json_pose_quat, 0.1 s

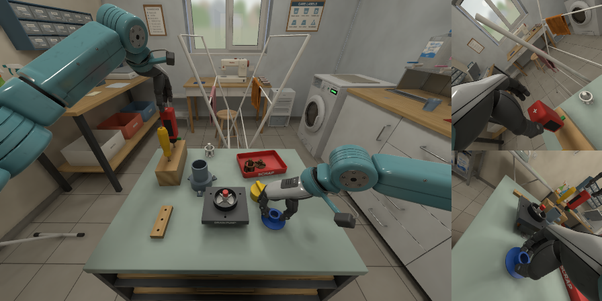R 457 -133 888, 0 0 -100, 42 91 0, 23, tips 16 27 125, 24 65 125, 6 64 126. L 722 200 1106, 5 1 -100, -100 -6 -5, 64, tips 15 -7 125, 24 -87 126, 6 -86 126. Base. Head 0 35. Camera 197 0 1283, 82 0 -57, 0 -100 0
{"right": {"position": [0.457, -0.133, 0.888], "rotation": [0.001, 0.217, 0.976, 0.001], "gripper": 0.023, "thumb": [0.016, 0.027, 0.125], "index": [0.024, 0.065, 0.125], "middle": [0.006, 0.064, 0.126]}, "left": {"position": [0.722, 0.200, 1.106], "rotation": [0.022, -0.727, 0.686, -0.015], "gripper": 0.064, "thumb": [0.015, -0.007, 0.125], "index": [0.024, -0.087, 0.126], "middle": [0.006, -0.086, 0.126]}, "base": [0.000, 0.000, 0.000], "head": [-0.001, 0.612]}

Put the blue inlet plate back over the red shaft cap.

{"right": {"gripper": 0.008, "thumb": [0.016, 0.036, 0.123], "index": [0.023, 0.062, 0.125], "middle": [0.006, 0.059, 0.124]}, "left": {"thumb": [0.015, -0.007, 0.124], "middle": [0.006, -0.087, 0.125]}}
